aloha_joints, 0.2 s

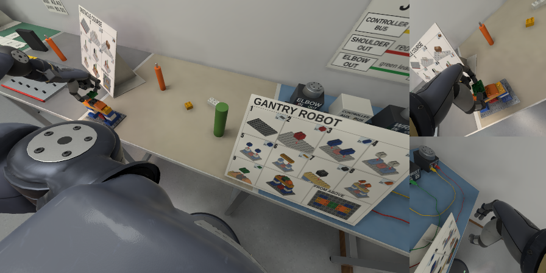R joints 132 38 -114 105 96 -114 132, 484 -259 327, -2 -1 -100, 20 -98 0, 46, tips 15 16 124, 23 77 125, 6 77 126, -10 40 66, -22 39 60. L joints 72 130 -93 97 121 -39 -35, 219 683 132, 0 -1 -100, -98 -22 0, 16, tips 17 -25 107, 18 -67 107, 6 -45 63, -10 -42 56, -22 -42 51. Torso joints 719. Base. Head 37 56. Camera 106 43 556, 44 33 -83, 60 -80 0
[1.252, 2.270, -1.617, 1.693, 2.120, -0.688, -0.605, 0.17, 0.017, -0.025, 0.107, 0.018, -0.067, 0.107, 0.006, -0.045, 0.063, -0.010, -0.042, 0.056, -0.022, -0.042, 0.051, 2.301, 0.668, -1.989, 1.835, 1.672, -1.984, 2.307, 0.48, 0.015, 0.016, 0.124, 0.023, 0.077, 0.125, 0.006, 0.077, 0.126, -0.010, 0.040, 0.066, -0.022, 0.039, 0.060, 0.719, 0.000, 0.000, 0.000, 0.643, 0.985]

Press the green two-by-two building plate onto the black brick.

[1.264, 2.272, -1.626, 1.664, 2.128, -0.709, -0.632, 0.01, 0.018, -0.034, 0.103, 0.019, -0.057, 0.103, 0.006, -0.045, 0.063, -0.010, -0.042, 0.056, -0.022, -0.042, 0.051, 2.301, 0.669, -1.990, 1.835, 1.671, -1.984, 2.307, 0.48, 0.015, 0.015, 0.124, 0.023, 0.077, 0.125, 0.006, 0.078, 0.125, -0.010, 0.041, 0.065, -0.021, 0.039, 0.060, 0.719, 0.000, 0.000, 0.000, 0.641, 0.984]
